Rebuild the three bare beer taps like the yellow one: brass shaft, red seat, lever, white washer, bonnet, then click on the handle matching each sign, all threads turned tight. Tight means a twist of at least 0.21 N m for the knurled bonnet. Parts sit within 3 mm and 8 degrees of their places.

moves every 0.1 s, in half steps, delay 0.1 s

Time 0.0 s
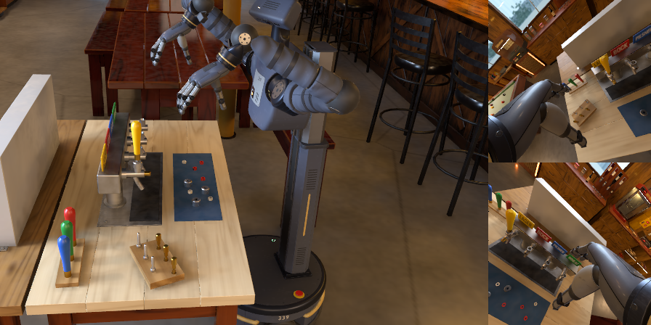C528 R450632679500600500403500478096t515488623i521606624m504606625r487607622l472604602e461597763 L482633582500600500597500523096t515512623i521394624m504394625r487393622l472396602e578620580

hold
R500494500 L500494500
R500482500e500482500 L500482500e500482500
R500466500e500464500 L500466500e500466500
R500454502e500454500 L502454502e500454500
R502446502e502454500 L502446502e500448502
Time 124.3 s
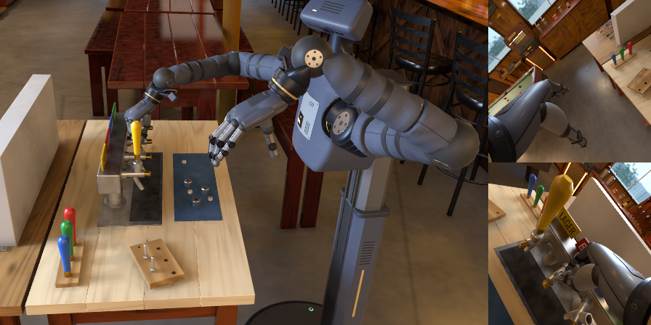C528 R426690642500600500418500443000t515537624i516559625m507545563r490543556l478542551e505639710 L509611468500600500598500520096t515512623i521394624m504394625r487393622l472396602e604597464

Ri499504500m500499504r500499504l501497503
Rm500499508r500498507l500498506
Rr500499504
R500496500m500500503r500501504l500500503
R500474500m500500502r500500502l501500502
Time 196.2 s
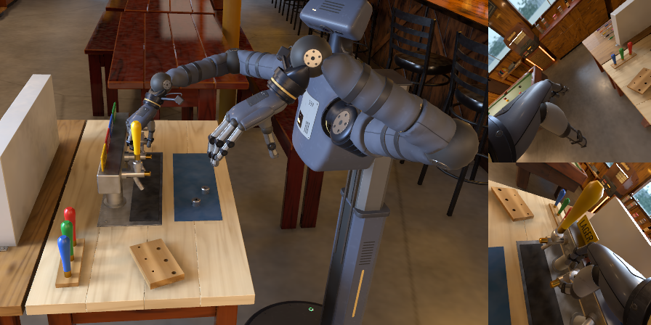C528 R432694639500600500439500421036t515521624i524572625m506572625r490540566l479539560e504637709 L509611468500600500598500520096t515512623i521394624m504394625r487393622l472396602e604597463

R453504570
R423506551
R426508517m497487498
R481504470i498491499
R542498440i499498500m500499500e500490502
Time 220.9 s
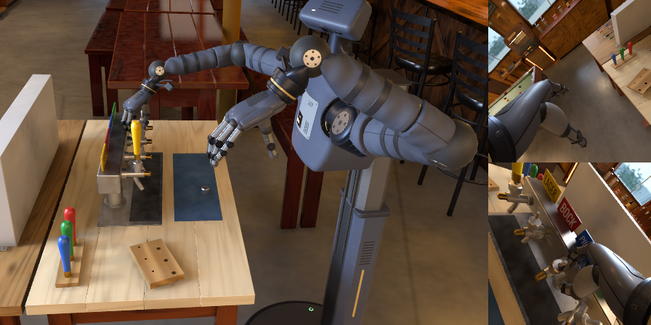C528 R419695675500600499423500436037t515521624i524573625m506572625r490540566l478539559e510631715 L508611469500600500598500520096t515512623i521394624m504394625r487393622l472396602e604598463

R564496480 L507500495
R522500540
R471504578
R435506568
R430508540m498488498
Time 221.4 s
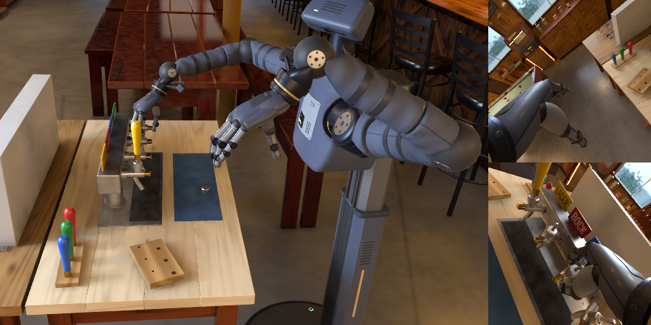C528 R427694673499600499424499436043t515521624i524574625m508583627r490540566l478539559e516630719 L510611467500600500598500520096t515512623i521394624m504394625r487393622l472396602e604598463

R454504516i498492499
Ri499498500m500499500 L502498504
Rm500502501 L504500498
hold
Rm500501500
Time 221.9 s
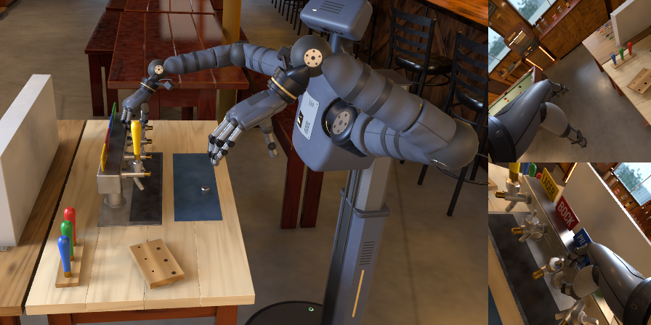C528 R418695679500600500423500436036t515521624i523572625m506571625r490540566l478539559e510632714 L509610468500600500598500520096t515512623i521394624m504394625r487393622l472396602e604598463

hold
R496502500
hold
R498502500m500502501
hold
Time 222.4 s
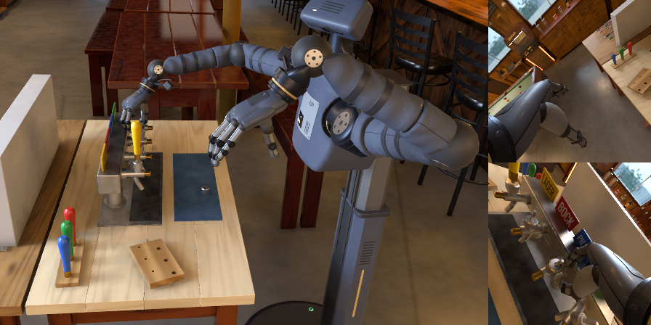C528 R417695678500600500423500436036t515521624i523572625m506571625r490540566l478539559e509632714 L509610468500600500598500520096t515512623i521394624m504394625r487393622l472396602e604598463

Rm500503501
hold
R510502479m500504501
R532502437
R553500429m500503501
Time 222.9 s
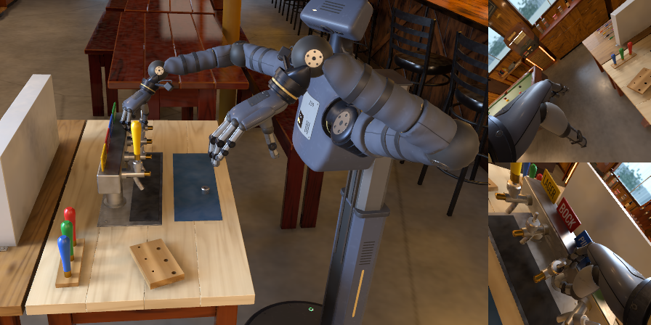C528 R419695675500600500423500436037t515521624i523572625m506573625r490540566l478539559e510632714 L509610468500600500598500520096t515512623i521394624m504394625r487393622l472396602e604598463

R568498460m500499500
R547498512e534490523
R498500564e515494509
R453504574e481504488
R429506554m498492498e454506472
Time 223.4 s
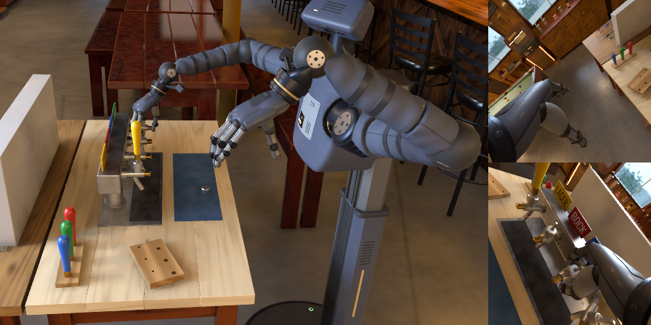C528 R426694673499600499423499436043t514520624i524575626m508582627r490540566l478539559e516630719 L510611468500600500598500520096t515512623i521394624m504394625r487393622l472396602e604598463

R451508506m499492498e462504474
R503502446m500498499
R549496430
R570494456m500502501 L507500495
R545496510
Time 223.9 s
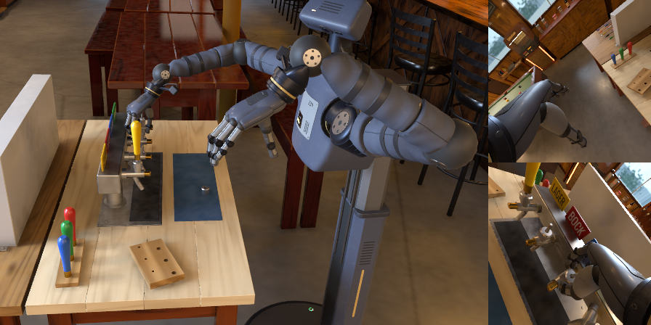C528 R425695668500600500423500436036t514520624i523572625m506572625r490540566l478539559e512630716 L509611468500600500598500520096t515512623i521394624m504394625r487393622l472396602e604598463

R494502566
R451506574
R429508554m498492498
R451506504m499492498
R503500444m500498499e485492491 L500498504
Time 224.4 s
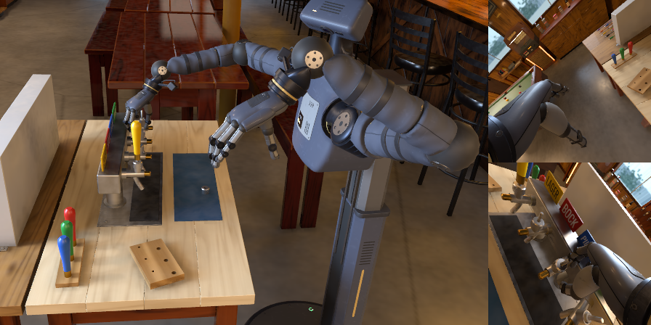C528 R419695677500600499423500436038t514521624i524573626m506573625r490540566l478539559e512631716 L509611468500600500598500520096t515512623i521394624m504394625r487393622l472396602e604598463

R547496430e515484511
R570496458m500501501 L507500495
R547498510
R496502566
R451506574
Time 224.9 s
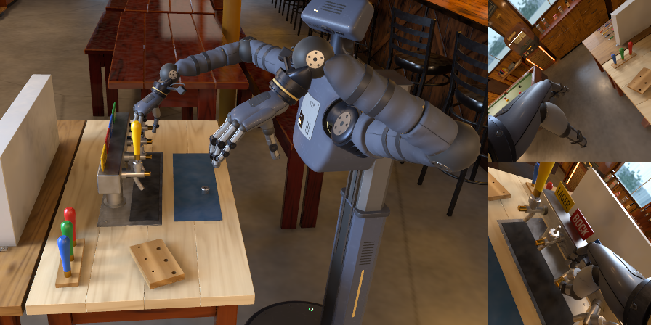C528 R429694670499600500423499436038t514521624i523572625m507575626r490540566l478539559e516629719 L510611468500600500598500520096t515512623i521394624m504394625r487393622l472396602e604598463

R427508553m498492498
R451508504m499492498
R503500446m500498499 L500498504
R547496430e515486511 L504500498
R570494456m500502501
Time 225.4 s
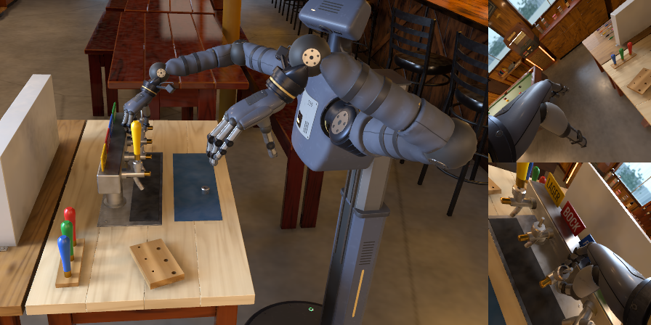C528 R421695671500600500423500436036t514520624i523572625m506571625r490540566l478539559e510631715 L508610469500600500598500520096t515512623i521394624m504394625r487393622l472396602e604598463

R547496510
R496502566
R451506574
R427508553m498492498
R451506506m499491498
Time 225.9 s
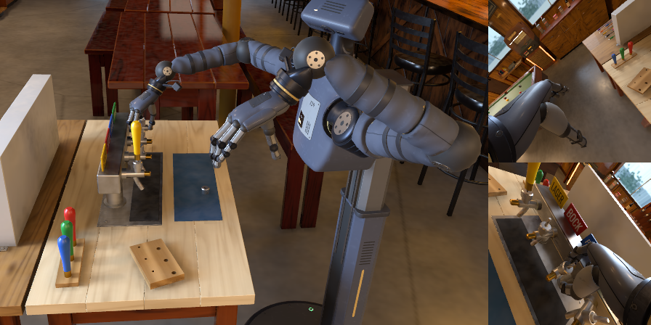C528 R423694676500600499424499436041t514521624i525579626m507576626r490540566l478539559e514629718 L510611467500600500598500520096t515512623i521394624m504394625r487393622l472396602e604598463

R503502446m500498499
R547496428e513484511
R568494456
R545496510
R496502566
